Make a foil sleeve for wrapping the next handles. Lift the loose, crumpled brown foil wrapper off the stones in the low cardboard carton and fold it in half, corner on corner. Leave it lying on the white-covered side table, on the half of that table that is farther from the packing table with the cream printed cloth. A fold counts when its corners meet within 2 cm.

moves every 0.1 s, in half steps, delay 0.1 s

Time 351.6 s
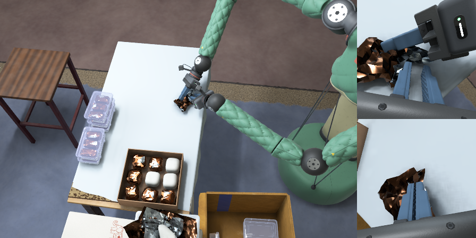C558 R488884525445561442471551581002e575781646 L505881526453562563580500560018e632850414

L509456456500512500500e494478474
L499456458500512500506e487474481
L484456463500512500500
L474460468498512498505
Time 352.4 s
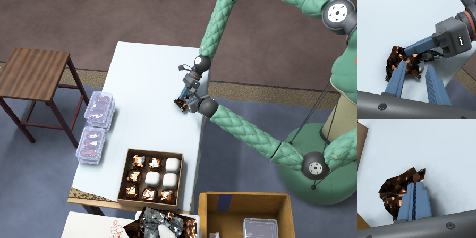C558 R488884525445561442471551581002e575781646 L500867513464563569588500547032e627840407

L478498507498506500500
L488498503
hold
L500496498500500500500
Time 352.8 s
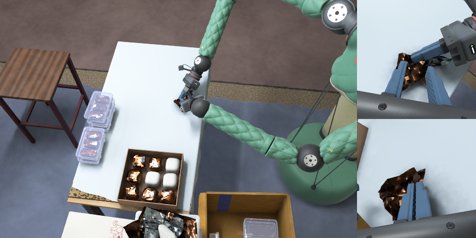C558 R488884525445561442471551581002e575781646 L494867514468564570591500542032e623836414

hold
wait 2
L504496500
hold
R504498498
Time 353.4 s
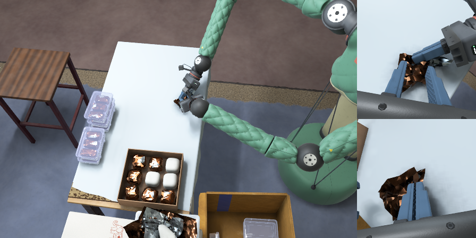C558 R488884525445561442471551581002e576781646 L493867514468564570591500542032e623836414

hold
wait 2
L502500500500496500500
L502504502500492500500
L500512504500486500500
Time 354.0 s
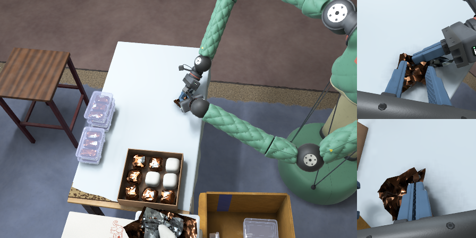C558 R488884525445561442471551581002e575781646 L493868514467564569590500544032e623836414

L500520504500480500500e499504510
L498526504500476502500e501508510
L498526502500474502500
L502530502500478500500
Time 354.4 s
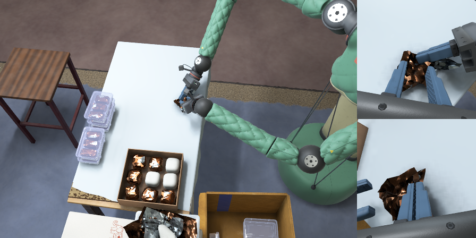C558 R488884525445561442471551581002e575781646 L492873515457564564583500556032e624838413

L504526500500486500500
L504526500500492500500
L504524496
L506522494
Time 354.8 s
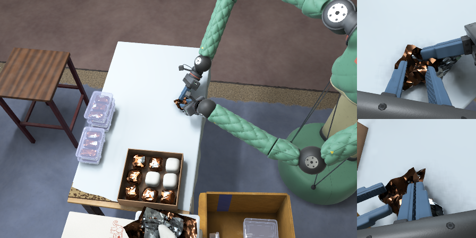C558 R488884525445561442471551581002e575781646 L493879515451564559577500564032e626842413

L506522494
L506520496
L506516496
L504510496e495498514
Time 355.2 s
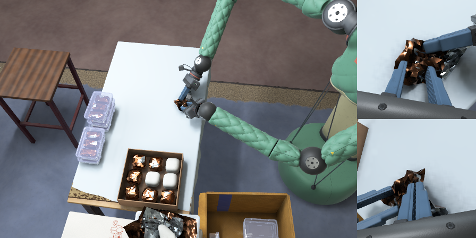C558 R488884525445561442471551581002e575781646 L493884514451564559577500564032e628844414

L502508498
hold
hold
L504502498
